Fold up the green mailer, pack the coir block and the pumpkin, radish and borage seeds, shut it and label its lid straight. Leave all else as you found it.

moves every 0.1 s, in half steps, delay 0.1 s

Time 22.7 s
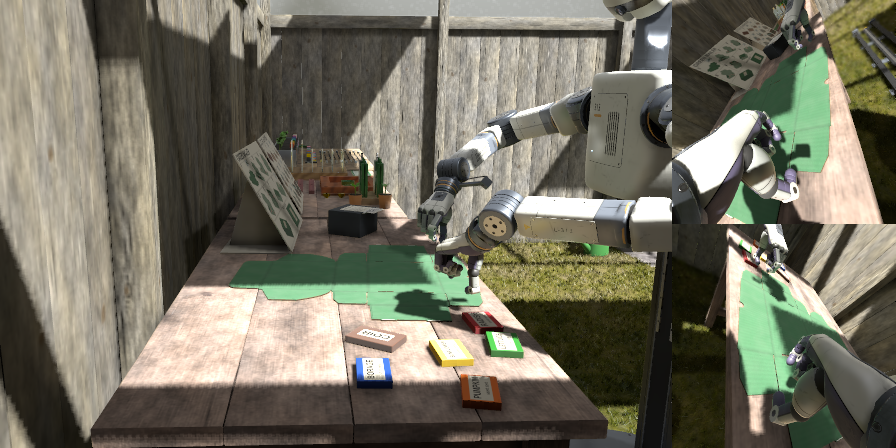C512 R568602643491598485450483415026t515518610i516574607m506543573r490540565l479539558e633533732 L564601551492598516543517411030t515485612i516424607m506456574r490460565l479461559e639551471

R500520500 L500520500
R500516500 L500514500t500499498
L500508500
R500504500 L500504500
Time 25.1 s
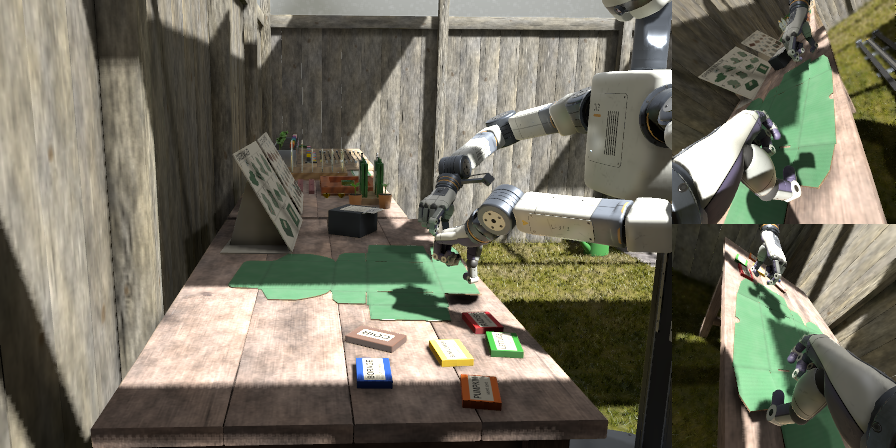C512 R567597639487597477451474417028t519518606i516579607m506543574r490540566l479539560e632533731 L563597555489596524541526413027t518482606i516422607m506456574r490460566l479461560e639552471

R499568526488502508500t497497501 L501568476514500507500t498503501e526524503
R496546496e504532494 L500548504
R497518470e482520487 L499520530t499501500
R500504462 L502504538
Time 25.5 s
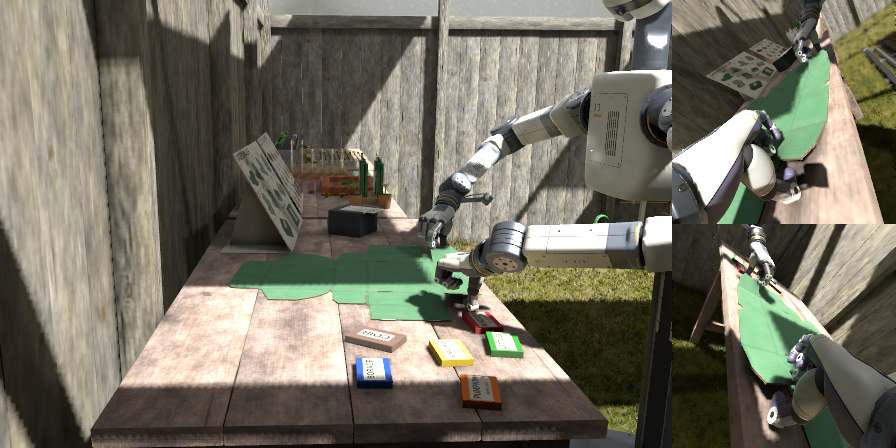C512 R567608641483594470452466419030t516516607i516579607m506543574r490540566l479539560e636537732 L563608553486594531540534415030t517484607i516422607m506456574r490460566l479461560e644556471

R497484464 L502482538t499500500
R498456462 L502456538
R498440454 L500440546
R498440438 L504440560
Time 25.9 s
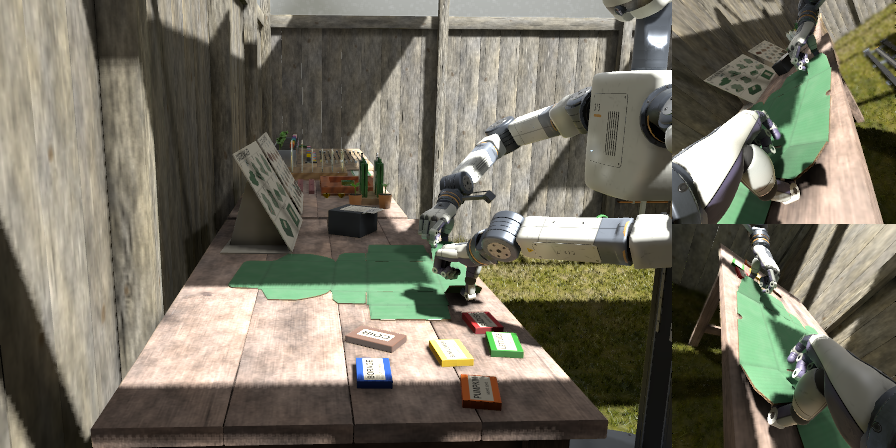C512 R567603634483594470452466419031t516515607i516579607m506543574r490540566l479539560e631538730 L563603561485594531540534415030t516484607i516422607m506456574r490460566l479461560e641556473

R498464442 L505460576
R498496462t500501500 L503486586
R501512486 L503512582504500502500t501500500
R500506496 L505530570512498504500
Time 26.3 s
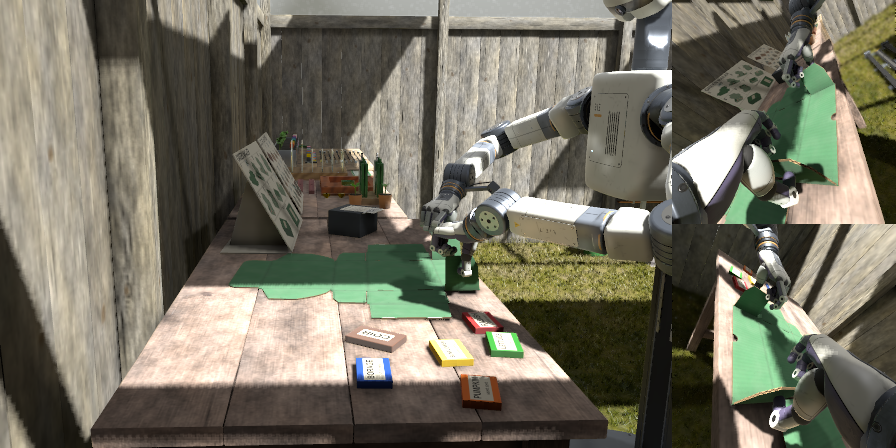C512 R566598624483594471452467419033t514513608i516579607m506543574r490541567l479539560e627541727 L564596576485594531540534415033t514487608i516422607m506456575r490459567l479461560e634557477

R500494502t502503498 L504544546516498507500t503498499
R500484500r500500499 L503546524518500509500
R499486480 L502538510516500507500t501499499
R496498450 L500530502
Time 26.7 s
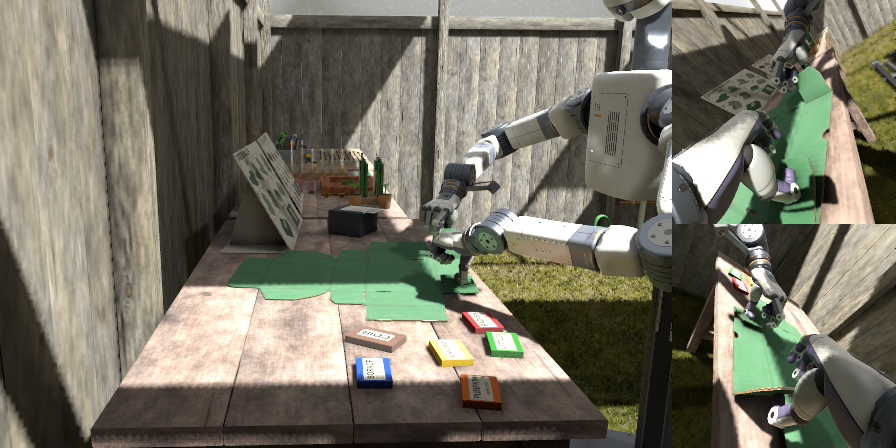C512 R567597624483594471452466419030t516516607i516579607m506543574r490540566l479539560e627541727 L565603585482590539538543418030t517484607i516422607m506456574r490459567l479461560e633565483

R497516430496500502500 L500522500
R497532432488500506500t503505497
R496546454486502509500 L500518500
R497546476484502509500
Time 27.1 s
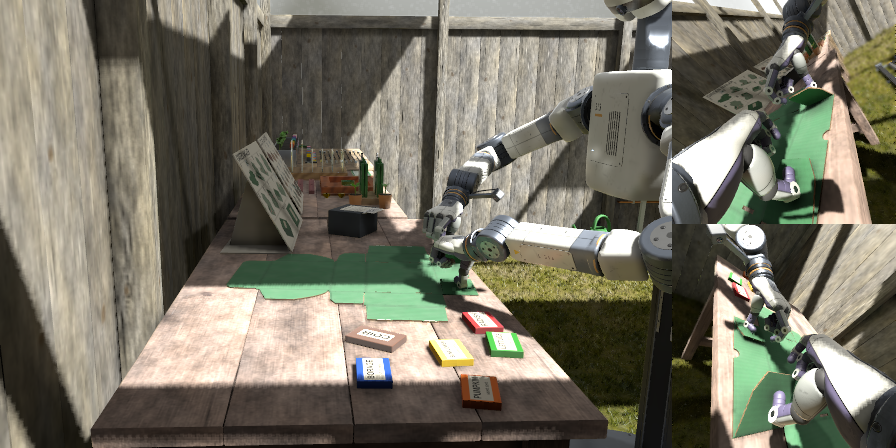C512 R566600612480592467454461420029t517517606i516579607m506543574r490540566l479539560e623549720 L564605585480589541539546420028t517482606i516422607m506456574r490459567l479461560e634566483

R498540488486500507500 Lt499502500
R498530496t500498500
R498520498t499498500 Lt499503501
R498516500t499498500
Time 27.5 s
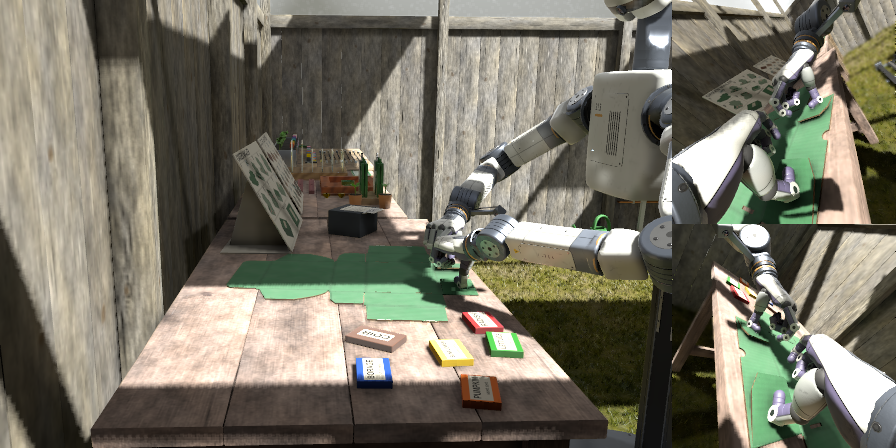C512 R566605609476588460455453424028t517518606i516579607m506543574r490540566l479539560e625557718 L565605585480589541539545420028t516483606i516422607m506456574r490459567l479461560e634566483

Rt499497500
Lt500504500
Rt500496500 Lt499504500
hold
Rt500496500 Lt499504500
Lt499505500
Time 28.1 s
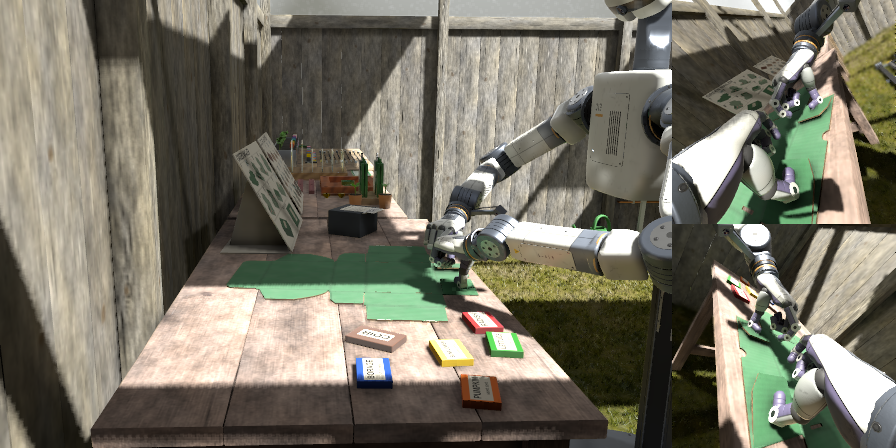C512 R566605609476589460455454423029t516517607i516579607m506543574r490540566l479539560e625557718 L565605585480589541539546420029t516483607i516422607m506456574r490459567l479461560e634566483

Rt500495500
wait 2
R498474512502504498500 L498476492500498500500
R495434522506506494500 L495436482494496498500t500505500
R485406535506506494500t500497499 L481406469494494496500t500504499
R474416549508506494500t500501499 L472416455492494494500t501499499
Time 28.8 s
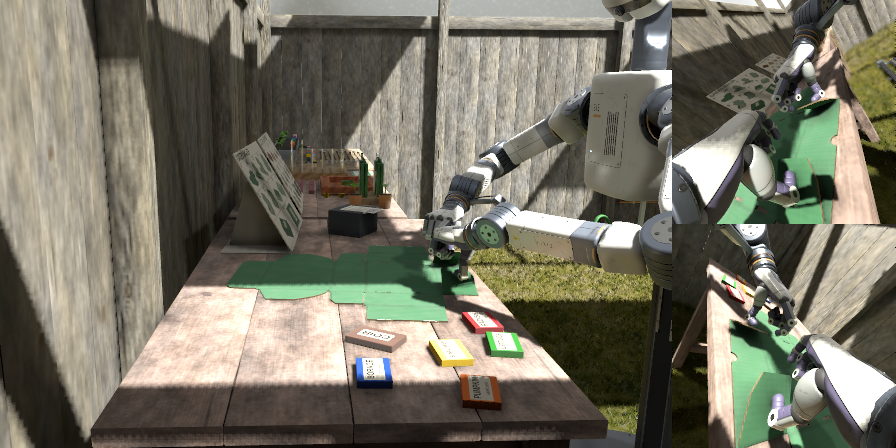C512 R565597612478591464452458423033t516513608i516579607m506543574r490540566l479539560e626554720 L564597582481590538541543419033t515487608i516422607m506456574r490459567l479461560e634564481

R455446566508506494500t500502499 L450448438490494494500t501497499
R439478576508506494500 L433478429490494494500
R431496581508506492500 L423496425490494494500
R429500581510506492500 L421500425490494496500e476478501
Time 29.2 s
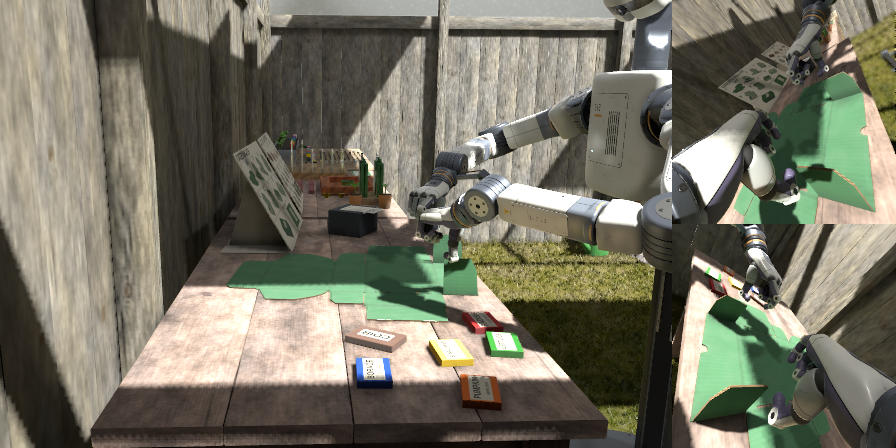C512 R556588626480593470447464423031t516515607i516579607m506543574r490540566l479539560e624541725 L553588569483593531546535419030t516485607i516422607m506456574r490459567l479461560e630556478

R425504575510506492500 L419504433490494496500e468482511
R417510565510506494500 L412510442490494496500
R408518546508506494500 L403520462490494494500
R401526530508506492500 L399526478490492494500
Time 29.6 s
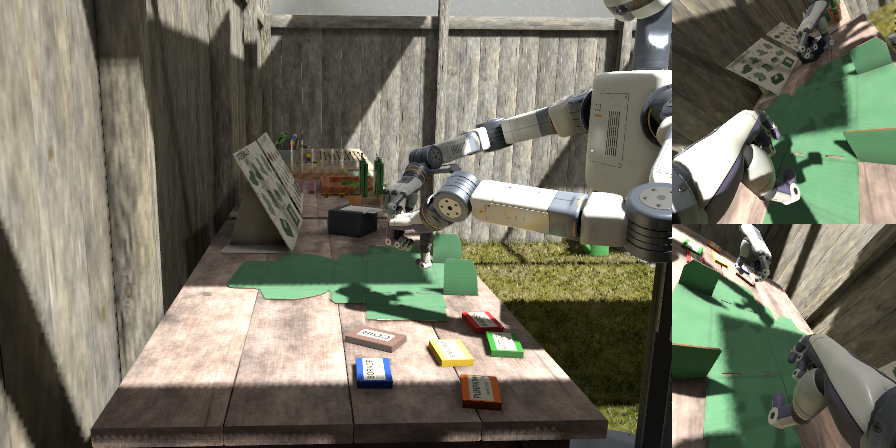C512 R540589641483596478442472423031t516515607i516579607m506543574r490540566l479539560e622536725 L536589556486596525551528419030t516484607i516422607m506456574r490459567l479461560e624552480

R397530520510506492500e436512447 L396530490488492494500
R399534516510508494500 L396532492488494496500
R405544516510506496500 L402544494490494498500
R417554515508506496500 L414554495492494498500
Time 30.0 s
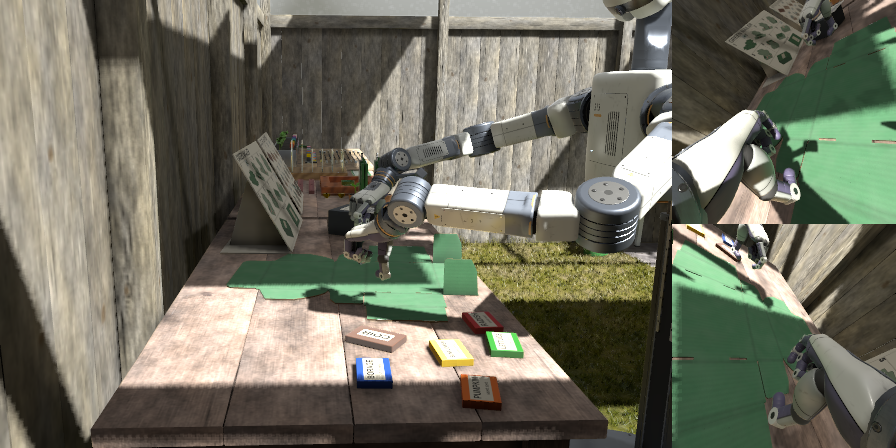C512 R520595645488598484438480425031t516515607i516579607m506543574r490540566l479539560e610539715 L516595553490598517555520419030t516484607i516422607m506456574r490459567l479461560e610552494

R446558510 L444560498
R472554505 L472552499
R492534502 L494534498
hold
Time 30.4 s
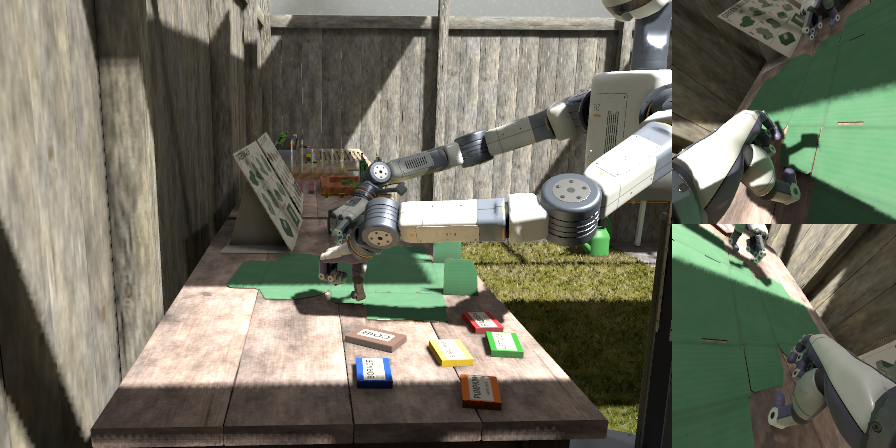C512 R510605647489599487436483425031t516515607i516579607m506543574r490540566l479539560e602545704 L506606553491598515557517420030t516484607i516422607m506456574r490459567l479461560e601553508

hold
L500502500
hold
R498508500 L494508500
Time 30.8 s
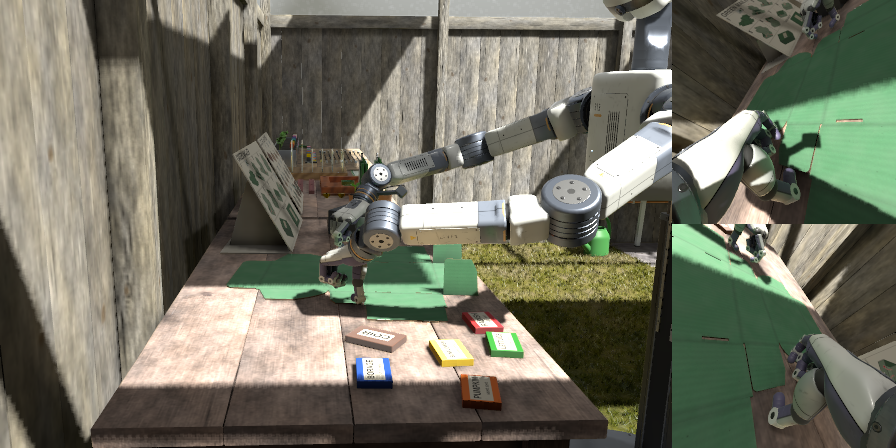C512 R510607647489598487436483425031t516515607i516579607m506543574r490540566l479539560e602546703 L506607553490598514557518420030t516484607i516422607m506456574r490459567l479461560e601554509

R496520496500502500500 L486520499500502500500
R496526492 L486524501500504500500
R496520494500502500500 L492520502
R498510494 L498510506
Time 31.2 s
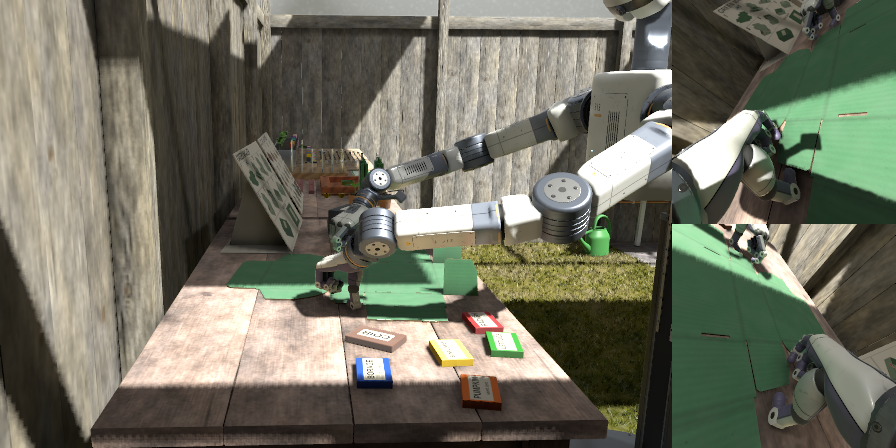C512 R509610646488598487435482426031t516516607i516579607m506543574r490540566l479539560e602548702 L503610553490598515556518419030t516484607i516422607m506456574r490459567l479461560e599553513

R500508488 L500510512t499500500
R499508482 L499510516
R499508486 L499510514
R498500488 L502502512
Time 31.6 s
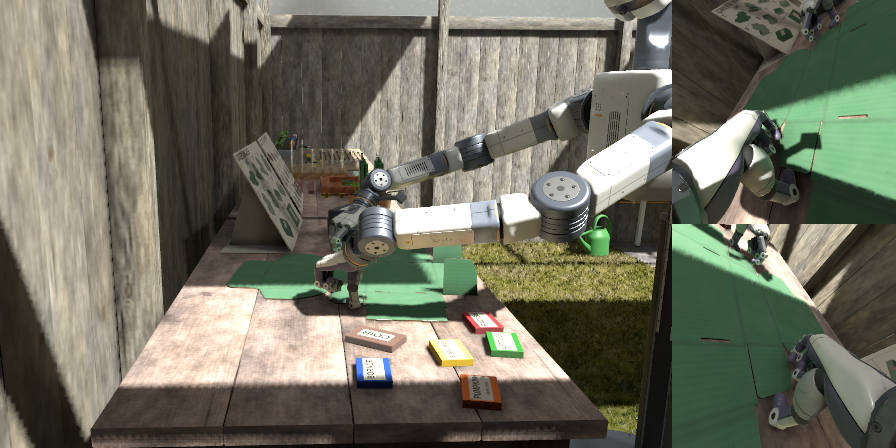C512 R509610644488599488435483426031t515515607i516579607m506543574r490540566l479539560e601548701 L504610554490598514556517419031t515485607i516422607m506456574r490459567l479461560e598553515

R498486488t502501500e496486504 L500486512t502499500
R499468486t503501500e494476508 L499468516
R499448480 L501448522t504498499
R501442468t505502499 L505442532e497480482
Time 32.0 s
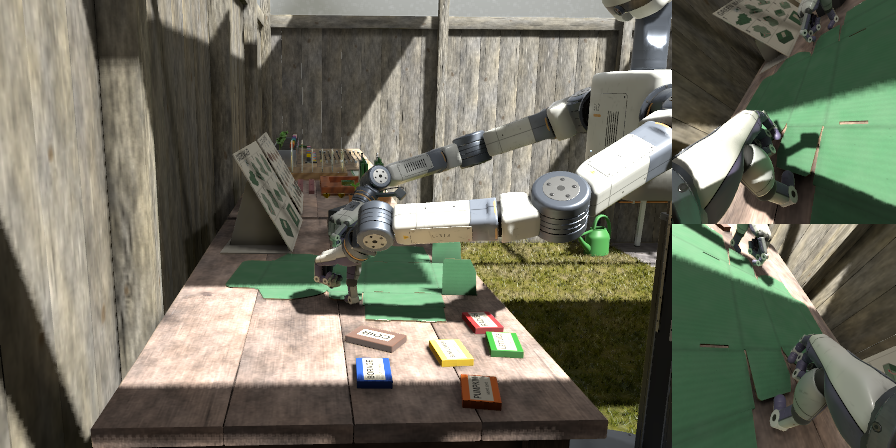C512 R509608644488599488435483426032t513514608i516579607m506543574r490540566l479539560e601546702 L503608555490599514556517419032t513486608i516422607m506456574r490459567l479461560e598553513

R500446458t505503499 L504446542t506497498
R499462472494500502500t506503498 L501464528506500502500
R498482506486500509500t506503499 L496482494516500509500t507498499
R498520540481500515500t505502499 L494522460520498513500
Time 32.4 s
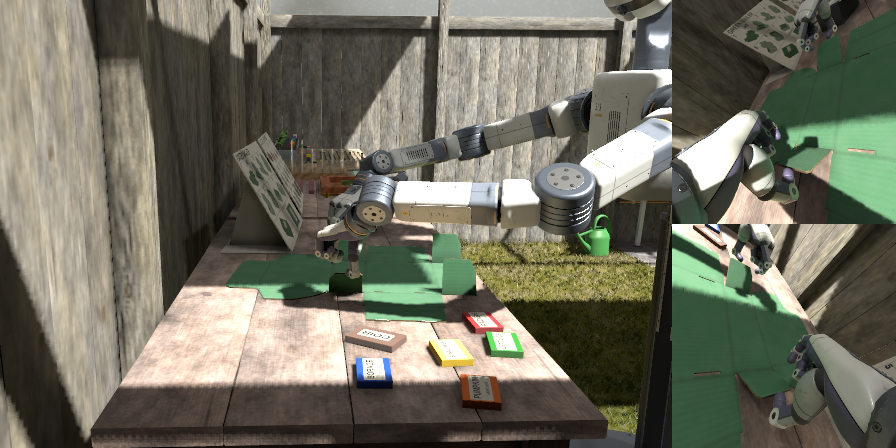C512 R509596639487598486436480426030t516517607i516579607m506543574r490540566l479539560e599541703 L504596560489598516555520419029t516483607i516422607m506456574r490459567l479461560e598549510

R502562554481502515500t501499500 L496562448520498513500t501501500
R503574534486502511500t498498500 L501576468514500509500t498501500
R500554498t497498501 L500554502508500504500t497501500
R497522470 L499522530
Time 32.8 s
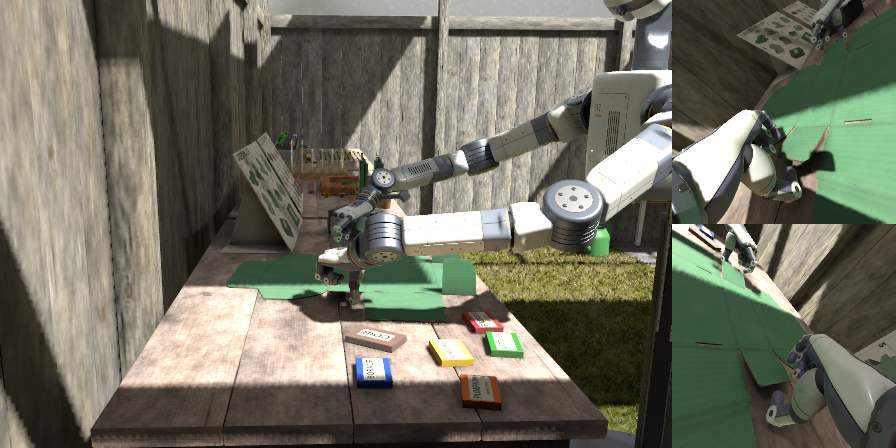C512 R508606646478594475437466430030t518516607i516579607m506543574r490540566l479539560e606551705 L503607553482594528553533422029t518483607i516422607m506456574r490459567l479461560e601556510

R498506462e487496485 L502504538t499501500
R499484464e484484493 L504484538
R498456462e484470501 L503456536
R498440454e480464503 L502440544
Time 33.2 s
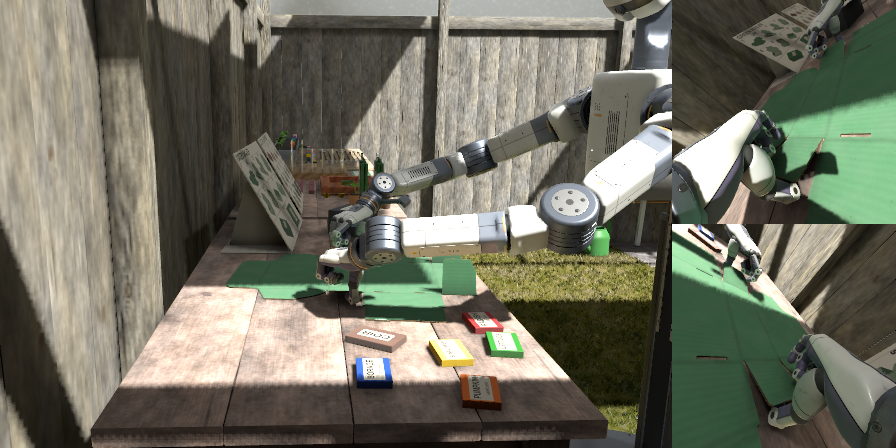C512 R508606639478594475437466430031t516515607i516579607m506543574r490540566l479539560e605552702 L503606560481594528553534423030t516484607i516422607m506456574r490459567l479461560e601558513

R496438438e474462493 L504440560
R498462440e477476485 L505460576
R498496462t500500499e485494483 L505484584
R498516488 L505514580504500502500
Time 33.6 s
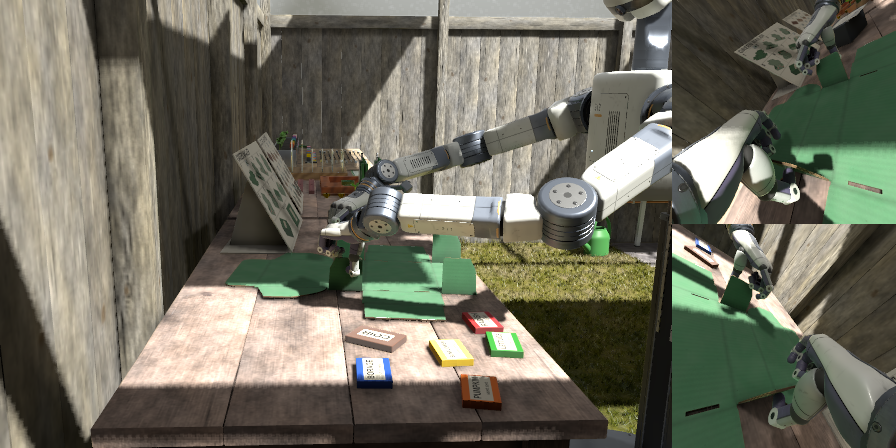C512 R507596628477594475438466430031t515515607i516579607m506544574r490540566l479539560e600545701 L504596572481594528553534423030t516485607i516422607m506456574r490459567l479461560e600555512

R498508500t501501499 L505532570510500506500e503526532
R500500502 L504546548516500511500e513538529
R498490500t502501499 L501548524518500511500
R497490480 L502540510514498509500
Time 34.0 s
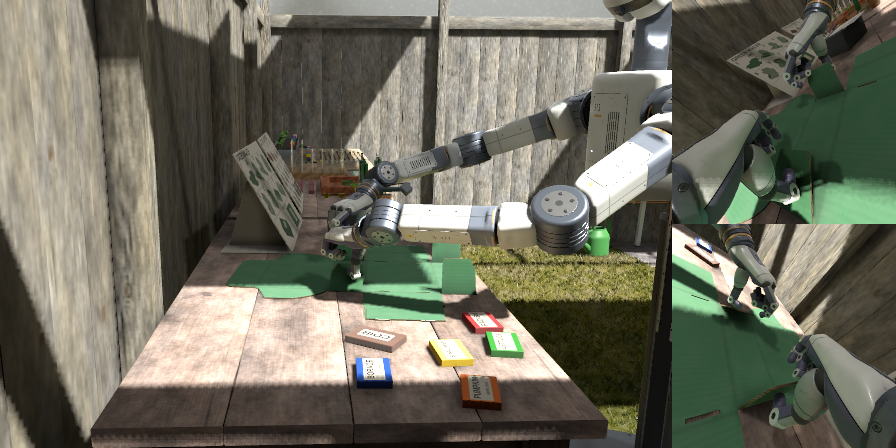C512 R507597628478594475437466430031t515516607i516579607m506544574r490540566l479539560e599545701 L505602585477591535551542425030t516484607i516422607m506456574r490459567l479461560e600560518

R496496450t502500500 L502530502
R497516430496500504500m501499500 L502518502502500502500
R497532432490500508500t505502499
R498550454488500510500t503501499
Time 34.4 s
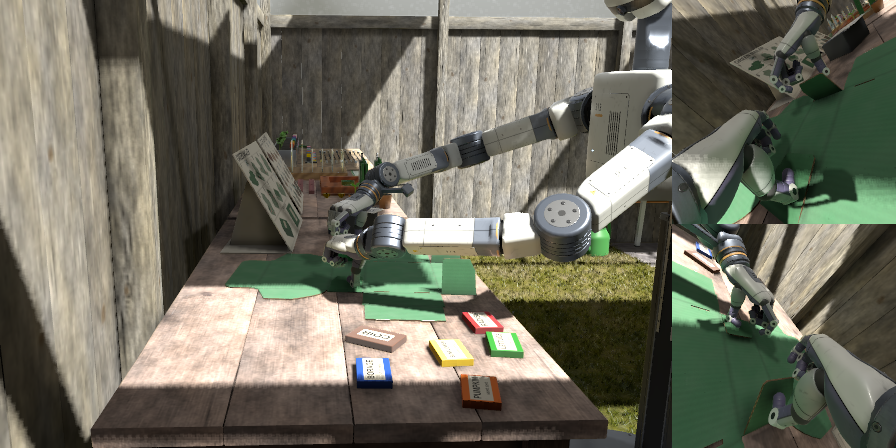C512 R507597618476593473439464430031t516515607i516579607m506543575r490540566l479539560e597545696 L505605586474589538550546427030t515484607i516422607m506456574r490459567l479461560e602564521

R497548476485500513500
R496542488488500512500m499501500 Lt502500500
R496532498t500499500
R498520500t499499500 Lt502501500
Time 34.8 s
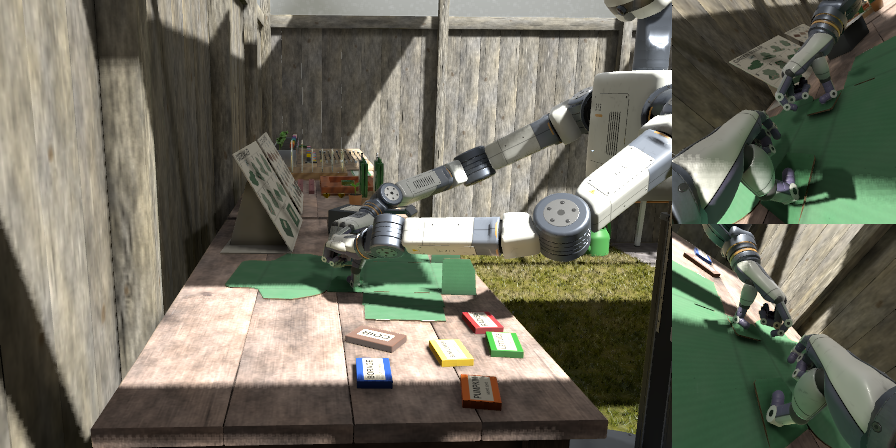C512 R506605612469588465442453434030t518516607i516579607m506543574r490540566l479539560e600557691 L505605586474589537550546427030t515484607i516422607m506456574r490459567l479461560e602564521

R498520500
Rt498499500
hold
Rt498499500
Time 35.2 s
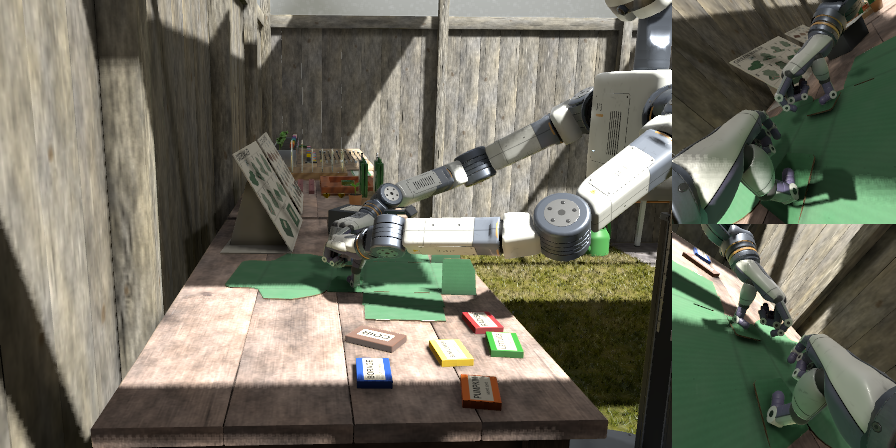C512 R506605612469589466441454434030t518516607i516579607m506544575r490540566l479539560e600557690 L505605586474589538550546427030t515484607i516422607m506456574r490459567l479461560e602564521

Rt497499500
Rt497499500
Lt503502500
Rt497499500
R498512504 L498510500
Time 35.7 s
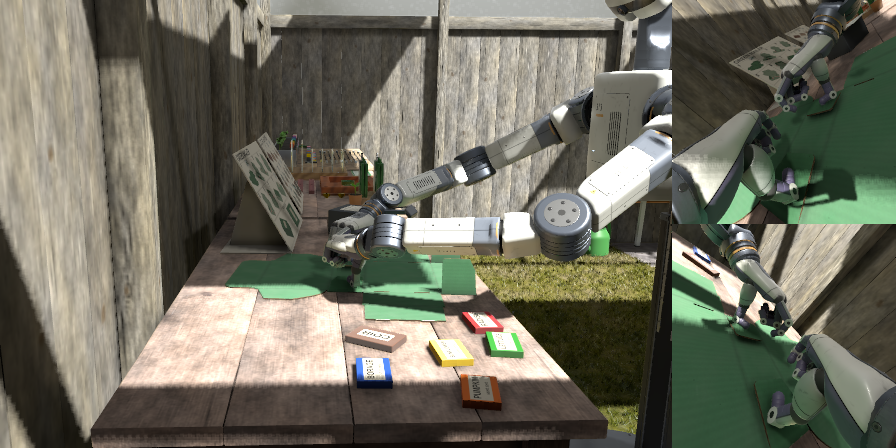C512 R506605612469589466441454434031t517516607i516579607m506544575r490540566l479539560e599557690 L505605586474589538550546427030t515484607i516422607m506456574r490459567l479461560e602564521

R500476512502496498500t496499500e497476520 L498474492498502498500
R501434522506494496500e490444538 L499434482494506496500
R513404537508492494500e496428554 L508406460490506496500t502501500
R532414553508492494500t501500500e510438560 L524414441488508494500t499500500
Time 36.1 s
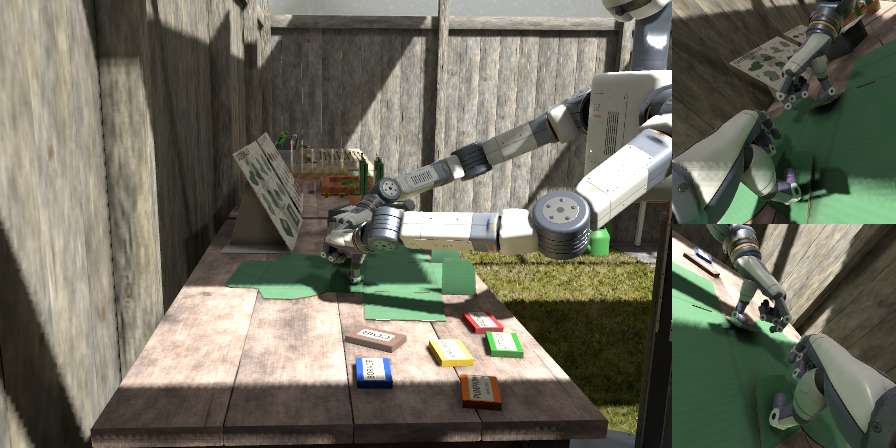C512 R506600614472590468441457431031t514515607i516579607m506544575r490540566l479539560e598551694 L504600585476590536550544425031t518485607i516422607m506456574r490459567l479461560e601561517

R545446574510492492500t502501500 L537446419488508494500t498499500
R553478584510492492500t502501500 L542478410490508494500
R556500592510492490500 L544500402490506492500
R558506590508492490500t501500500 L546506404488508492500
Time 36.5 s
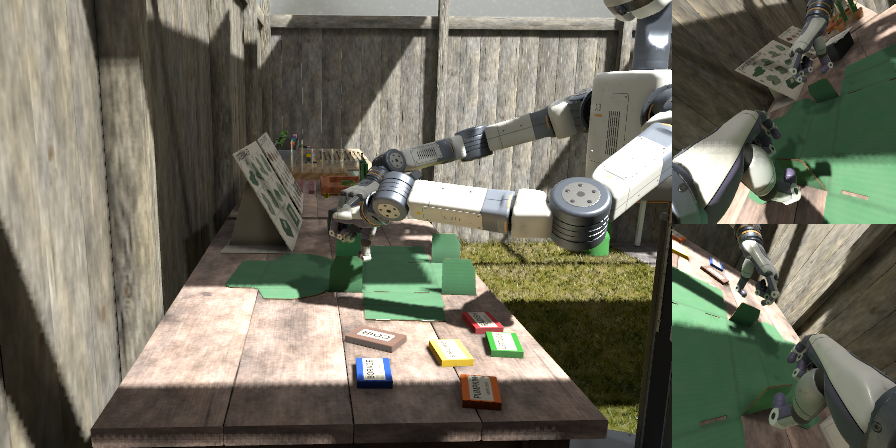C512 R514588628477594473443465426031t515516607i516579607m506544575r490540566l479539560e603541707 L511588569481593530547535419030t516485607i516422607m506456574r490459567l479461560e604554503

R560514590510492490500 L548512404488508494500e538488439
R561520588510492492500 L550522406488508494500e540488442
R559530584510492492500 L548532408488508492500
R557536584510492490500 L546536410488508492500
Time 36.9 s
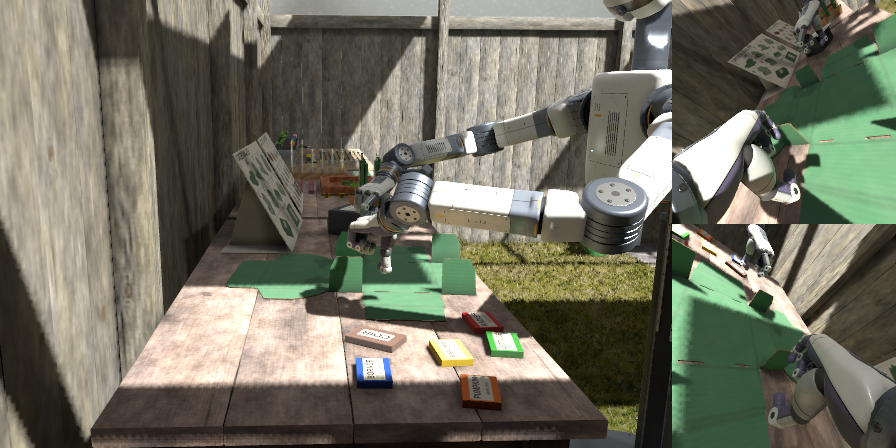C512 R527590647484596479446473420031t516516607i516579607m506544575r490540566l479539560e615539719 L521590550487596523544527414030t516484607i516422607m506456574r490459567l479461560e612552491

R553548578510494490500e545490532 L543546418490506494500
R547558570508494492500 L539558426490506494500
R532562545 L526562451
R515554523502498498500 L513554475
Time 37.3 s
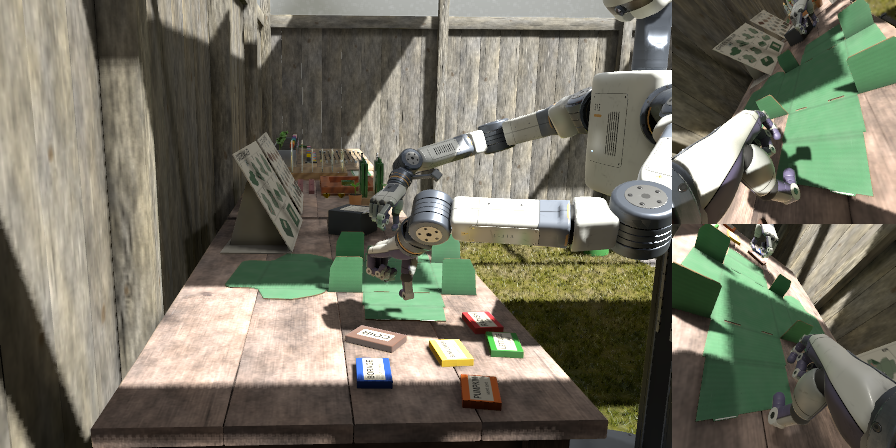C512 R538599663490598484448481416031t516516607i516579607m506544575r490540566l479539560e624538726 L530600533492598517541518411030t516484607i516422607m506456574r490460567l479461560e620553484

R502534506 L502534492
L500514498
R500502500
hold
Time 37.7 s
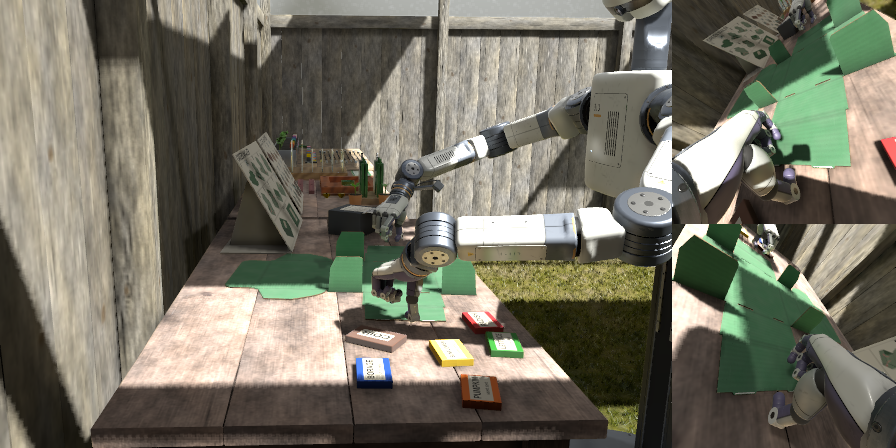C512 R540607666491598485449483416031t516516607i516579607m506544575r490540566l479539560e625540726 L532607529493598516541517410030t516484607i516422607m506456574r490460567l479461560e621555484

hold
R498514500 L496512504
R496524500 L496524508
R498524498 L498524508
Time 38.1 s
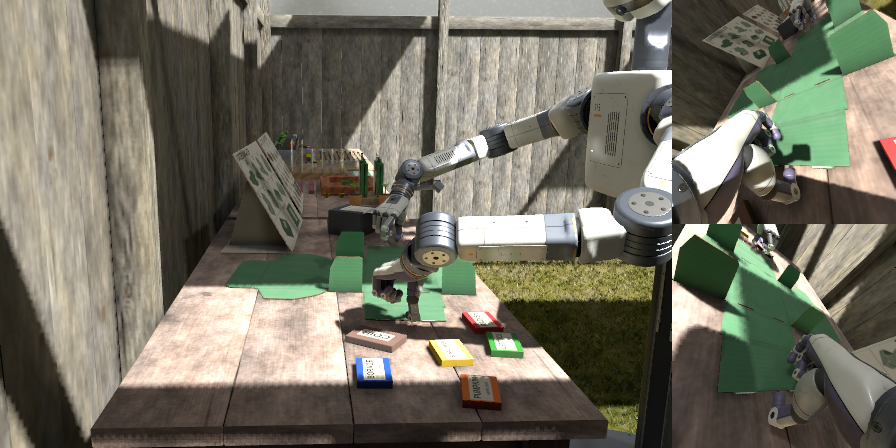C512 R540608666491598485449483416031t516516607i516579607m506544575r490540566l479539560e625541726 L532608529493599516541517410030t516484607i516422607m506456574r490460567l479461560e621555484

R498512496 L500514506
R500508490 L500508510
R499508484 L499508516
R499508484 L499508518
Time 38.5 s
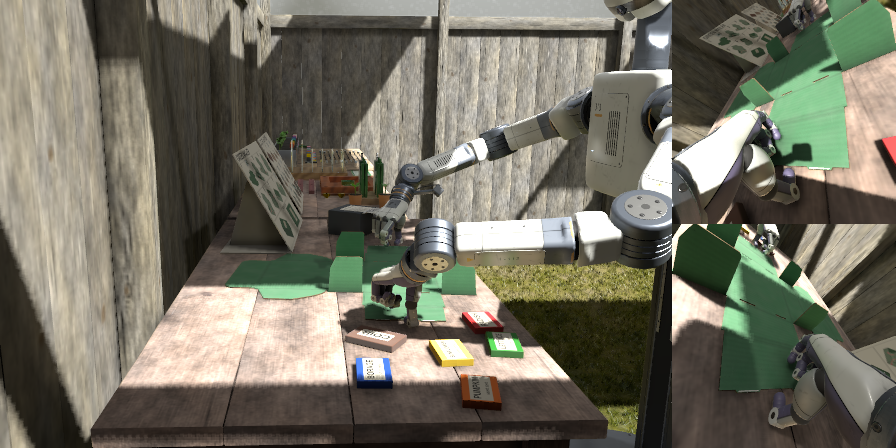C512 R540610665491598485449483416031t515516607i516579607m506544575r490540566l479539560e625542725 L531610531493599515541517410030t515484607i516422607m506456574r490460567l479461560e620557486

R498506488 L502506512
R498492490 L506492510502498500500
R496476488498498500500 L510474510e513486480
R495454482498494500500t502501499 L521454517502494500500t503499499
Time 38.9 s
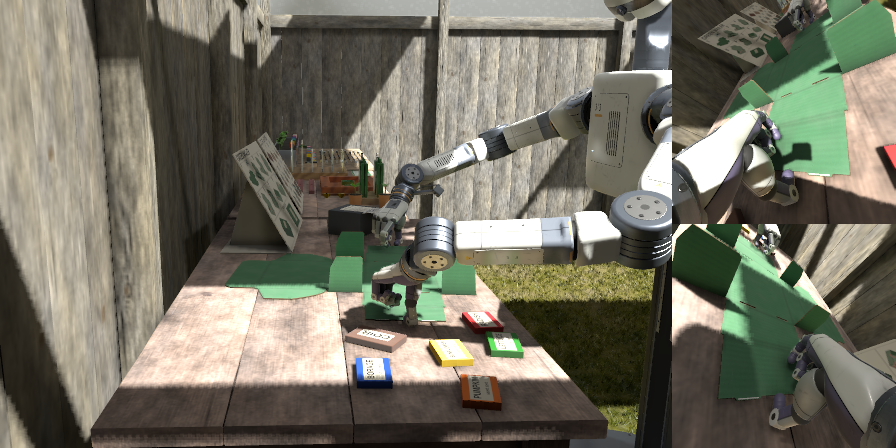C512 R539610663491599486449484416032t514514608i516579607m506544575r490540566l479539560e624542724 L532610532493599515541517410031t514486608i516422607m506456574r490459567l479461560e621557485

R495442474498492500500t503502499 L533442523502492500500
R498442462498492500500t504503498e482482495 L539444536502492500500t504497498
R496450458500492500500t502502499e478480493 L531450537500492500500t502499499
R496458456t499500500 L516458541500494500500t499500500
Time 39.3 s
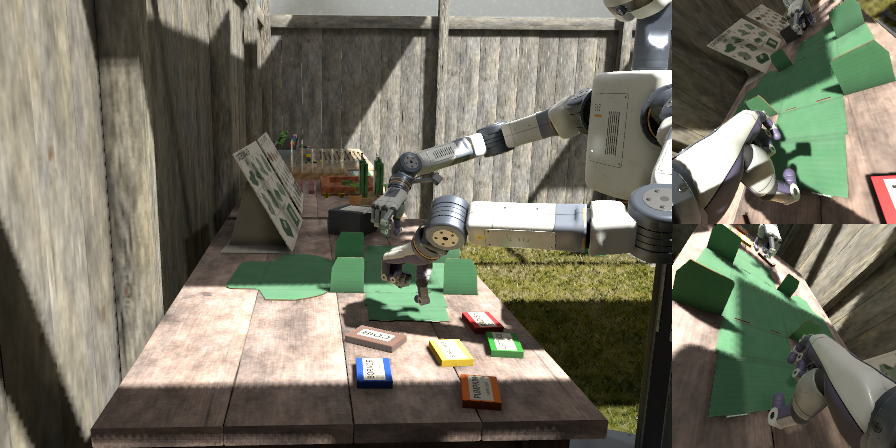C512 R539600659492598485453483414031t517516607i516579607m506544575r490540566l479539560e622539724 L537600536492599515545517412030t516484607i516422607m506456574r490460567l479461560e625552479

R498468462498498502500 L507468536502498500500t499501500
R498474498490500506500 L500474504512500504500
R496486538482500509500 L497486464520500511500
R497522566482500509500 L499522434518500511500
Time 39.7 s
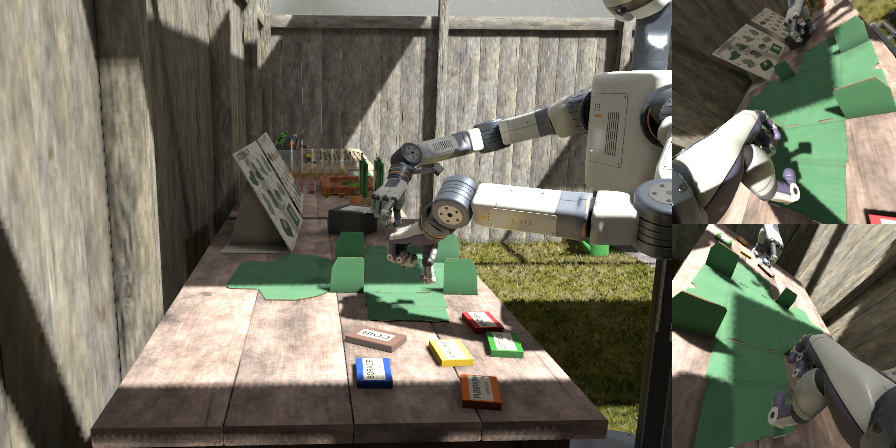C512 R538593653491598482455480413031t516516607i516579607m506544575r490540566l479539560e620537724 L539593542491598518547520414030t516484607i516422607m506456574r490460567l479461560e626551477

R499558568486500507500 L501558432512500506500
R498580550 L498578450508500502500
R497580526 L499580474
R500552494498500502500 L500554504
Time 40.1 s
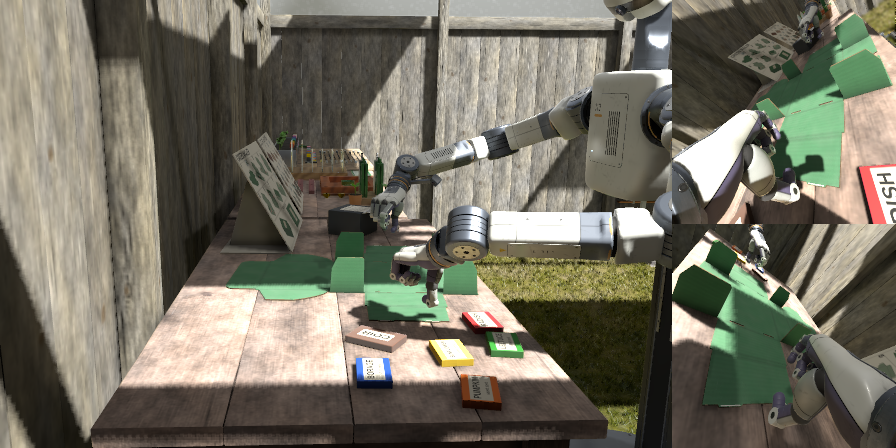C512 R537599664486595473457469415031t516516607i516579607m506544575r490540566l479539560e626543725 L539599531485595526546530416030t516484607i516422607m506456574r490460567l479461560e632555476

R501522476e494510492 L501524526502500502500
R502502460498500502500e490500494 L500500540
R500492456 L500492544
R502466460502500498500 L498464540498500498500e486480493
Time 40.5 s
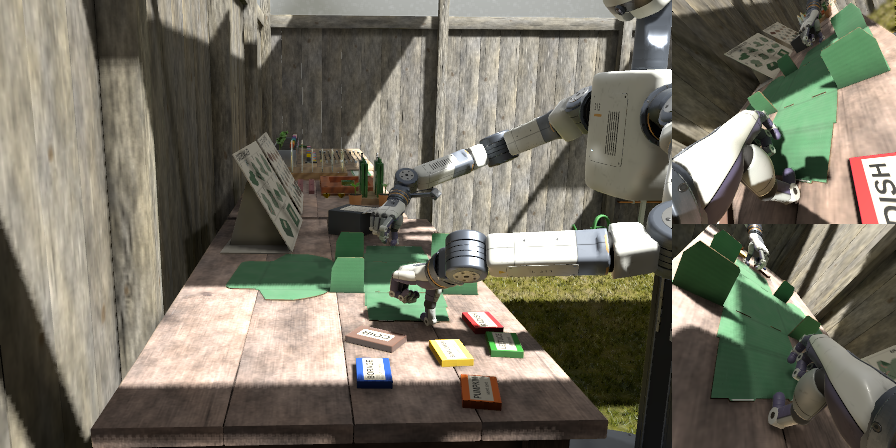C512 R537608661485595471457468416031t516516607i516579607m506544575r490540566l479539560e625547723 L539608534485595529545532417030t516484607i516422607m506456574r490460567l479461560e632559479

R499434464506500496500 L499434536494500498500
R499416464 L499416536
R502418458 L500420542498500498500
R502426448 L500426552
